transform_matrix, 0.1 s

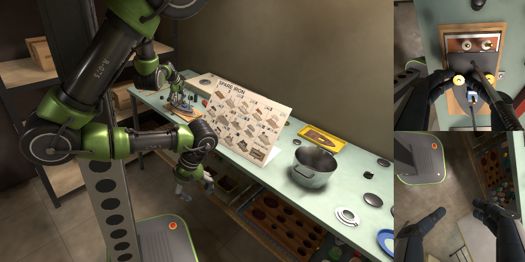R 161 -217 152, 31 1 -95, 95 4 31, 49, tips 0 -34 146, 12 32 147, -12 32 147. L 287 552 55, -1 -1 -100, 95 31 -2, 18, tips 0 19 145, 12 -17 146, -12 -16 147. Base. Camera -28 -694 775, 28 76 -59, 95 -31 4
right matrix: -0.039 0.951 0.307 0.161 0.999 0.038 0.010 -0.217 -0.003 0.308 -0.952 0.152; gripper: 0.049; thumb: 0.000 -0.034 0.146; index: 0.012 0.032 0.147; middle: -0.012 0.032 0.147
left matrix: -0.305 0.952 -0.015 0.287 0.952 0.305 -0.014 0.552 -0.009 -0.019 -1.000 0.055; gripper: 0.018; thumb: 0.000 0.019 0.145; index: 0.012 -0.017 0.146; middle: -0.012 -0.016 0.147
base: 0.000 0.000 0.000

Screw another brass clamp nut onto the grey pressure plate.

right matrix: -0.039 0.951 0.308 0.161 0.999 0.038 0.010 -0.217 -0.002 0.308 -0.951 0.152; gripper: 0.050; index: 0.012 0.033 0.147; middle: -0.012 0.033 0.147
left matrix: -0.710 0.704 -0.007 0.287 0.704 0.710 -0.011 0.551 -0.003 -0.012 -1.000 0.054; thumb: 0.000 0.018 0.144; middle: -0.012 -0.015 0.146
